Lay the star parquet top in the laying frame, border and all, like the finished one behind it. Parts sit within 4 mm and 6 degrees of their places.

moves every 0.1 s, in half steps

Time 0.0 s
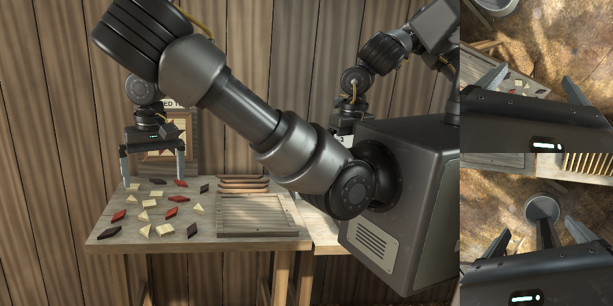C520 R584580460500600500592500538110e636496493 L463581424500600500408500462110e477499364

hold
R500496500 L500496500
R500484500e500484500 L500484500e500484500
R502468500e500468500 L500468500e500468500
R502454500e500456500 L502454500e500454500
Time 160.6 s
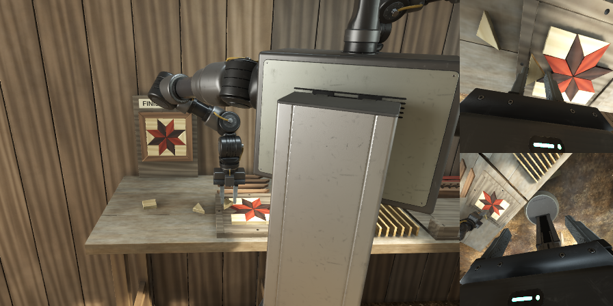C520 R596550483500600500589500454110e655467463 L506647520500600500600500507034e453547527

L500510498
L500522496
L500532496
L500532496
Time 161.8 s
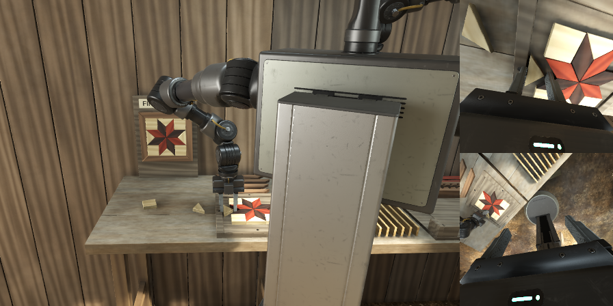C520 R596550483500600500589500454110e655467463 L506654520505600500600495506039e452550526

L498492498501500472500
L500492500503500470500
L508494502503500480500
L516498501
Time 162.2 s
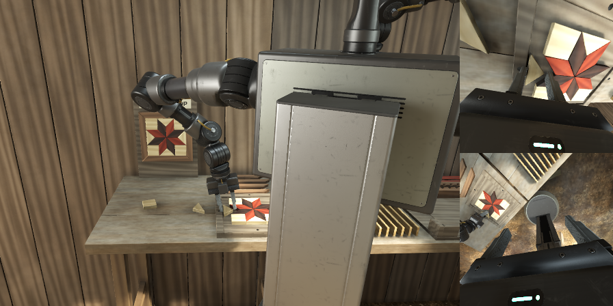C520 R596550482500600500589500454110e655467463 L506653520520598501598480506039e442546517

L526498503
L528500503
L524500503
L518500499
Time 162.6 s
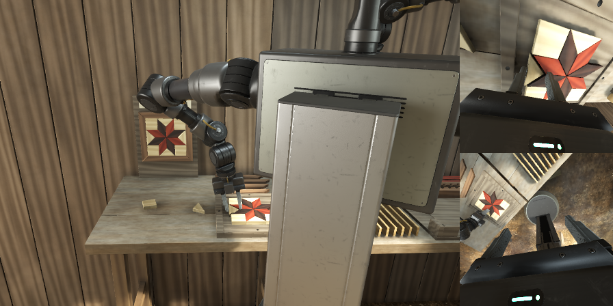C520 R596550483500600500589500454110e655467463 L511653520520598501598480506039e445548520

L510500498
hold
hold
hold
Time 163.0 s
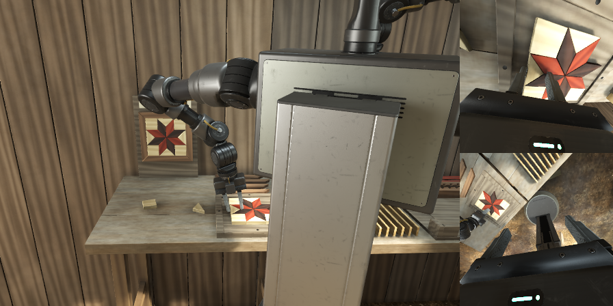C520 R596550483500600500589500454110e655467463 L512653520520598501598480506039e446548521

L498486500
L494474500
L484466501500496500500
L468468505500492502508
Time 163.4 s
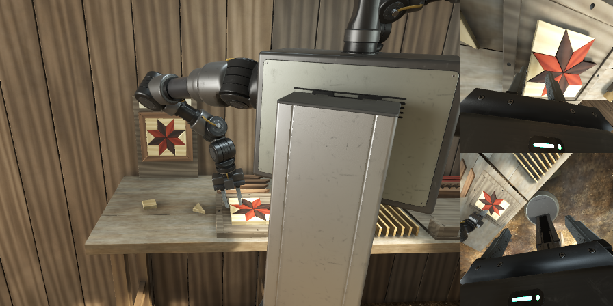C520 R596550483500600500589500454110e655467463 L510648520520598501598480508039e444546519

L439474513498482508500
L409482520497474516500
L389494525495468522500
L385504527493468524500
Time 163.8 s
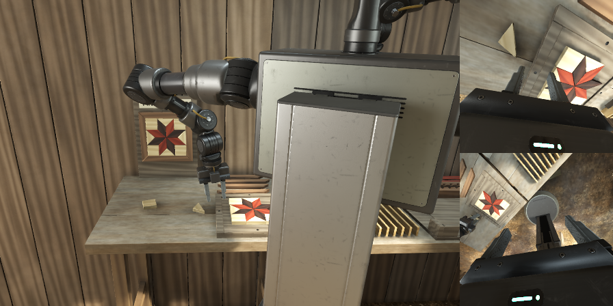C520 R596550483500600500589500454110e655467463 L491645525509600502596491526047e437539513

L397516526493470520500
L413522520495476516500
L445522512498484508500
L472518505500492504500
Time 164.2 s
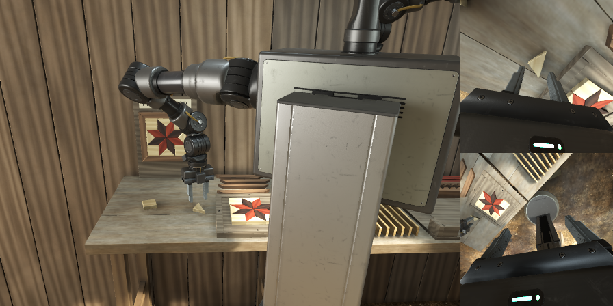C520 R596550483500600500589500454110e655467463 L476649529500600499592500540047e435538510

L490510502
hold
hold
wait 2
L502510500
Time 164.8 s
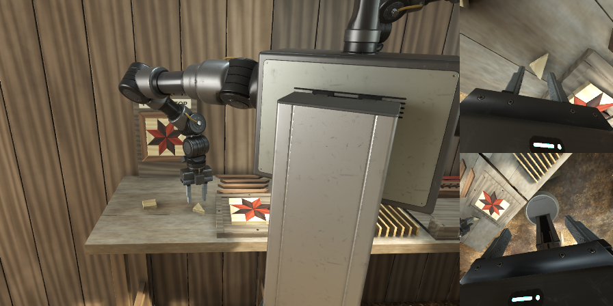C520 R596550483500600500589500454110e655467463 L476650529500600500592500540047e435538510

L502522500
L502532500500498500500
L502534500
L500528500
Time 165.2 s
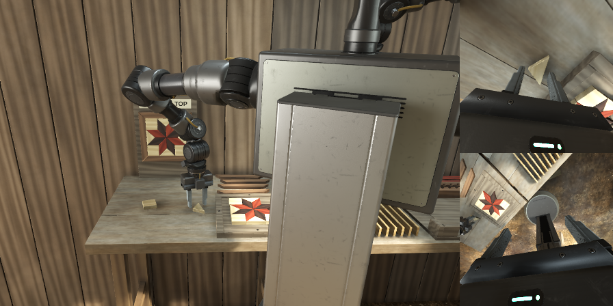C520 R596550483500600500589500454110e655467463 L476656529500600500591500541047e437541512

L500518500
L500508500e504496508
Le504496506
hold
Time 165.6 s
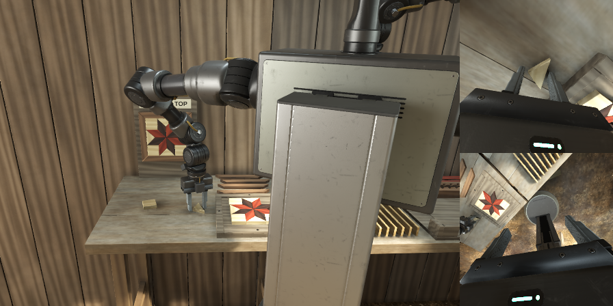C520 R596550483500600500589500454110e655467463 L476658529500600500591500541047e438542513

L500500498500500500460
L500500500500500500460
L500498500500500500460
L500498500500500500460
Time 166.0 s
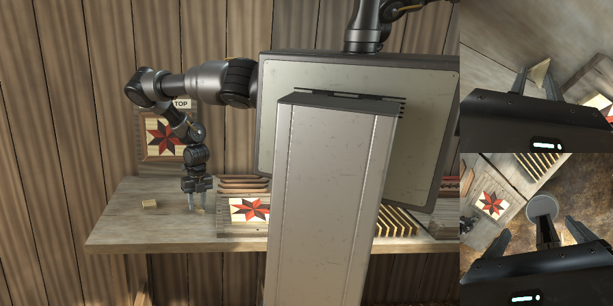C520 R596550483500600500589500454110e655467463 L476658529500600500591500541034e438542513

hold
hold
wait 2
L500486500
L502470500
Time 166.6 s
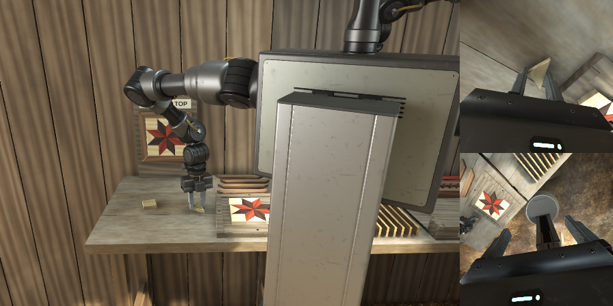C520 R596550483500600500589500454110e655467463 L476657529500600500591500541034e438541513

L512452499500502500500
L526442497500504500500
L554446496500508500500
L580458495500510500500
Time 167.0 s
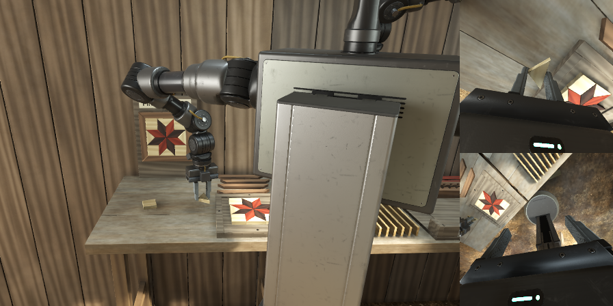C520 R596550482500600500589500454110e655467463 L483646528500600500593500538034e437538512

L600476494498514500500
L608488495498514500500
L610496493500516500500e583532578
L611498491500516500500
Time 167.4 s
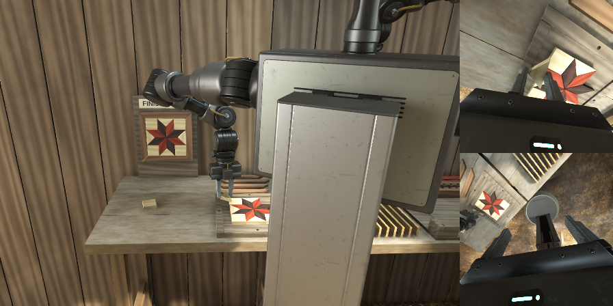C520 R596550483500600500589500454110e655467463 L505644527500600500596500528034e449544524

L610500493500516500500
L610500493500514500500
L610500493500514500500
L610502493500514500500
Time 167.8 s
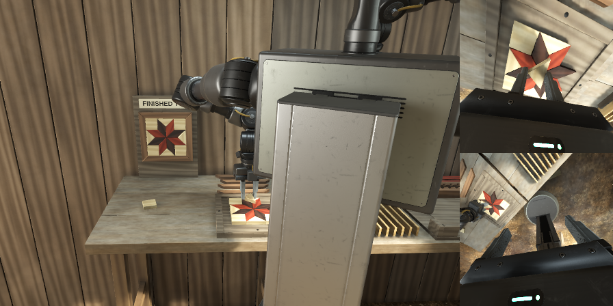C520 R596550483500600500589500454110e655467463 L527644525500600500598500518034e470550538

L610506493500514500500e626510552
L606508493500514500500e628502544
L592510494500514500500e609500531
L574510493500510500500e581510516
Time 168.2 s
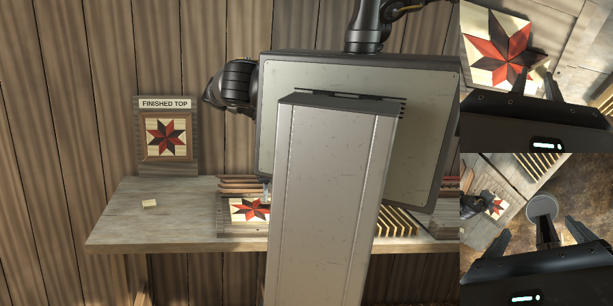C520 R596550483500600500589500454110e655467463 L547646523500600500600500508034e494552546

L546508496500506500500
L522506497
L506504500500502498500
L502502500
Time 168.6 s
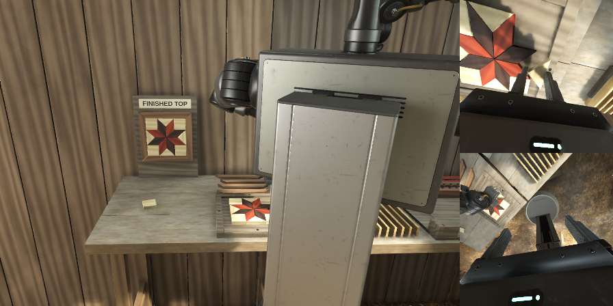C520 R596550483500600500589500454110e655466463 L552647523500600500600500506034e502554547

hold
hold
hold
L500510500
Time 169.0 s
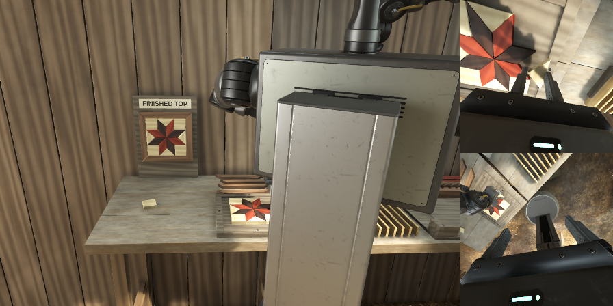C520 R596550483500600500589500454110e655466463 L552647523500600500600500506034e501554547

L500522500500500502500
L500532500
L500532500
L498524500
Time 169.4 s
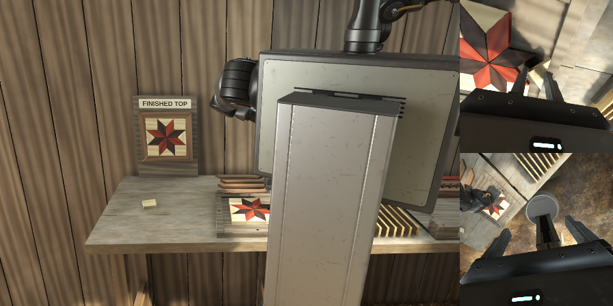C520 R596550483500600500589500454110e655466463 L552653523499600499600501506034e502557546

L500516500502500500510
L500506498502500500505
hold
hold
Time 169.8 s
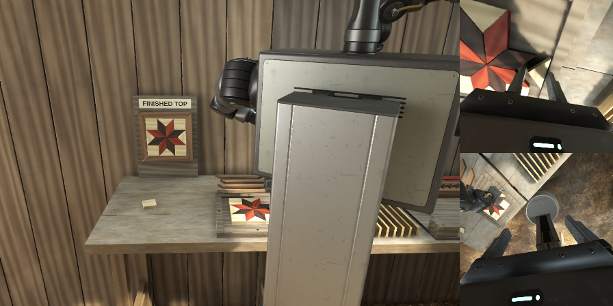C520 R596550483500600500589500454110e655466463 L552655523499600500600501506038e502559545

hold
hold
hold
L500498500498500510500
L500496500497500522500e572482511
